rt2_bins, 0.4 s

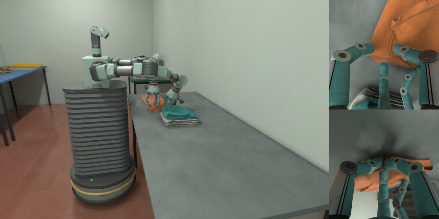R 507 -213 25, -29 36 -89, -96 -12 26, 4, tips 0 -12 144, 7 4 143, -9 4 143. L 408 -209 41, 0 0 -100, 49 87 0, 40, tips 0 28 147, 25 -14 147, -24 -14 147. Base. Camera 156 -1557 473, 23 92 -32, 97 -23 2

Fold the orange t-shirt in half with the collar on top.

0 128 128 128 128 128 128 234 128 128 128 128 128 128 128 128 128 128 126 118 128 128 128 183 128 128 128 128 128 128 128 128 128 128 128 128
